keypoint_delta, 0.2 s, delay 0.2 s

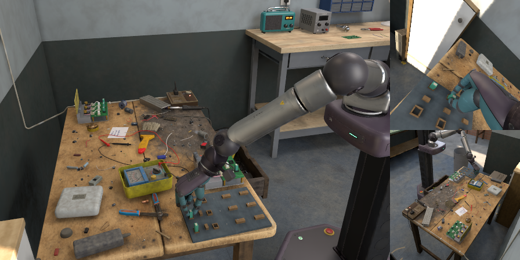R -20 682 798, 0 100 0, -97 0 -26, 0, tips 15 35 125, 16 56 126, 7 43 74, -10 40 66, -21 39 60. Base. Camera 714, 0 46 89, 100 1 0

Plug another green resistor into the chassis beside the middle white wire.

R500500500505501501496501499t501511496i502488495m500500497r500500496l501500496
